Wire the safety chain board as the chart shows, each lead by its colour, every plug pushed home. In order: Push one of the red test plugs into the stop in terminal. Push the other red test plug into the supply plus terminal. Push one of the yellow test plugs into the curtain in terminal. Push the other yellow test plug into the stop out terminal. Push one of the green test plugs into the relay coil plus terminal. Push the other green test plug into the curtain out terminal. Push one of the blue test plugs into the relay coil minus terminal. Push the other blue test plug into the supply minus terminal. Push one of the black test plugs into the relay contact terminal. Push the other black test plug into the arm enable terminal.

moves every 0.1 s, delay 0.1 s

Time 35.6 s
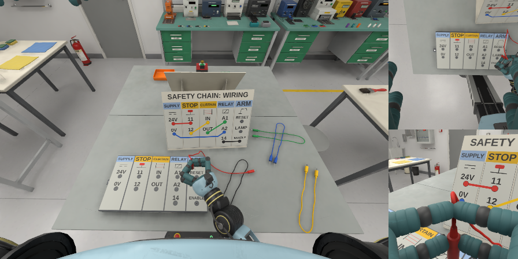C553 R495621308449504586586500551000t519495608i519506608m481512608r481489608e565606198 L432512337500600500600500499112t519566631i519434631m481434631r481566631e417493271 E500553

B500508500
B500509500
B501510500
B501510500
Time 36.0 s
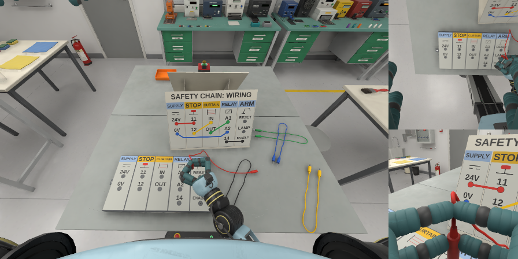C553 R495621308449504586586500551000t519495608i519506608m481512608r481489608e565606198 L432512337500600500600500499112t519566631i519434631m481434631r481566631e418493271 E500553

B500510500
B500510500
B500509500
B500508500
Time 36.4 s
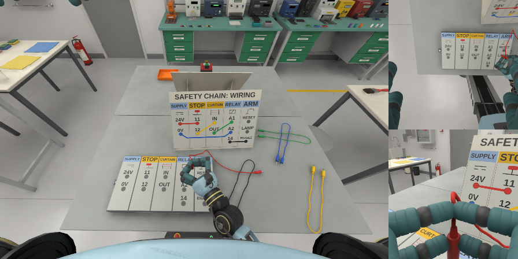C553 R495621308449504586586500551000t519495608i519506608m481512608r481489608e565606198 L432512337500600500600500499112t519566631i519434631m481434631r481566631e418493271 E500553

B500507500
B500506500
B500505500
hold
